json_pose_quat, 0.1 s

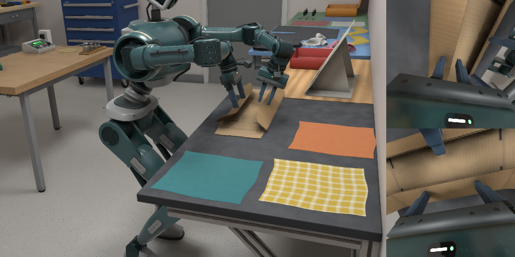R 370 -2 821, 30 1 -95, 4 -100 1, 110. L 471 3 828, -29 0 -96, -96 -2 29, 26. Base. Camera 809 -1572 1358, -35 86 -37, 93 36 -4
{"right": {"position": [0.370, -0.002, 0.821], "rotation": [0.000, -0.988, -0.020, -0.152], "gripper": 0.110}, "left": {"position": [0.471, 0.003, 0.828], "rotation": [0.104, 0.706, -0.693, -0.104], "gripper": 0.026}, "base": [0.000, 0.000, 0.000]}

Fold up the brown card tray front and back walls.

{"right": {"position": [0.369, -0.003, 0.822], "rotation": [-0.004, -0.989, -0.016, -0.144]}, "left": {"position": [0.470, 0.003, 0.828], "rotation": [0.101, 0.707, -0.693, -0.102], "gripper": 0.025}}
